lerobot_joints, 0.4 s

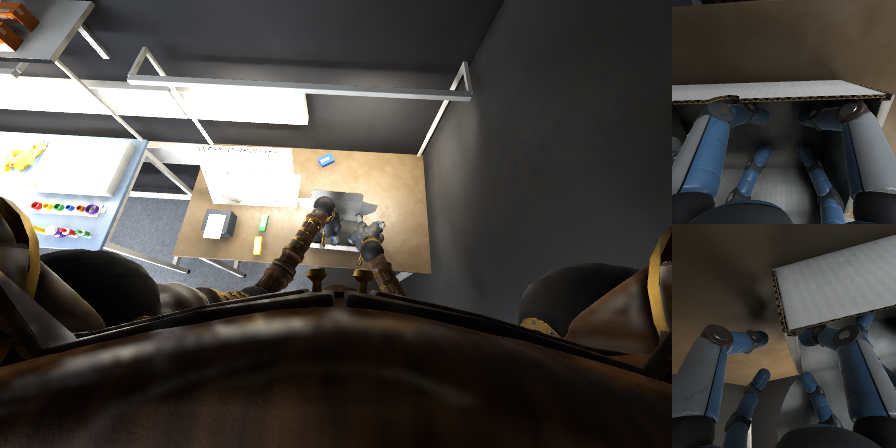R joints -13 -22 -9 96 -24 -42 6, 475 -121 61, 60 -1 -80, 71 47 52, 77, tips 0 -44 179, 44 -1 178, -2 53 180, -44 0 178. L joints -21 -1 -5 79 0 -78 -25, 467 54 18, 0 0 -100, -63 77 0, 63, tips 0 41 176, 42 0 176, 0 -42 176, -42 0 176. Torso joints 693. Base. Head 2 69. Camera 83 2 1111, 37 1 -93, 3 -100 0
{"right_j1.pos": -13.2, "right_j2.pos": -22.1, "right_j3.pos": -8.6, "right_j4.pos": 95.9, "right_j5.pos": -24.3, "right_j6.pos": -41.5, "right_j7.pos": 5.9, "right_grip.pos": 40, "right_thumb_x.pos": 0.0, "right_thumb_y.pos": -44.0, "right_thumb_z.pos": 178.7, "right_index_x.pos": 44.2, "right_index_y.pos": -0.7, "right_index_z.pos": 178.4, "right_middle_x.pos": -2.2, "right_middle_y.pos": 53.0, "right_middle_z.pos": 179.9, "right_ring_x.pos": -44.3, "right_ring_y.pos": -0.2, "right_ring_z.pos": 178.5, "left_j1.pos": -21.2, "left_j2.pos": -0.9, "left_j3.pos": -4.5, "left_j4.pos": 79.4, "left_j5.pos": -0.3, "left_j6.pos": -78.5, "left_j7.pos": -25.0, "left_grip.pos": 32, "left_thumb_x.pos": 0.0, "left_thumb_y.pos": 41.0, "left_thumb_z.pos": 175.8, "left_index_x.pos": 41.7, "left_index_y.pos": 0.2, "left_index_z.pos": 175.8, "left_middle_x.pos": -0.3, "left_middle_y.pos": -41.5, "left_middle_z.pos": 176.0, "left_ring_x.pos": -41.6, "left_ring_y.pos": 0.5, "left_ring_z.pos": 176.2, "t1.pos": 692.7, "forward.pos": 0.0, "left.pos": 0.0, "turn_left.pos": 0.0, "pan.pos": 1.6, "tilt.pos": 68.7}

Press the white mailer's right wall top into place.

{"right_j1.pos": -13.0, "right_j2.pos": -20.3, "right_j3.pos": -8.7, "right_j4.pos": 94.0, "right_j5.pos": -23.0, "right_j6.pos": -45.2, "right_j7.pos": 5.2, "right_grip.pos": 28, "right_thumb_x.pos": 0.0, "right_thumb_y.pos": -44.0, "right_thumb_z.pos": 178.7, "right_index_x.pos": 44.2, "right_index_y.pos": -1.2, "right_index_z.pos": 178.5, "right_middle_x.pos": 5.2, "right_middle_y.pos": 30.6, "right_middle_z.pos": 176.0, "right_ring_x.pos": -44.4, "right_ring_y.pos": -0.3, "right_ring_z.pos": 178.4, "left_j1.pos": -21.0, "left_j2.pos": -1.3, "left_j3.pos": -4.4, "left_j4.pos": 78.6, "left_j5.pos": 0.1, "left_j6.pos": -77.1, "left_j7.pos": -25.6, "left_grip.pos": 40, "left_thumb_x.pos": 0.0, "left_thumb_y.pos": 48.2, "left_thumb_z.pos": 178.2, "left_index_x.pos": 48.1, "left_index_y.pos": -0.3, "left_index_z.pos": 178.5, "left_middle_x.pos": -0.3, "left_middle_y.pos": -47.9, "left_middle_z.pos": 178.4, "left_ring_x.pos": -48.1, "left_ring_y.pos": -0.1, "left_ring_z.pos": 178.6, "t1.pos": 691.0, "forward.pos": 0.0, "left.pos": 0.0, "turn_left.pos": 0.0, "pan.pos": 1.5, "tilt.pos": 68.6}
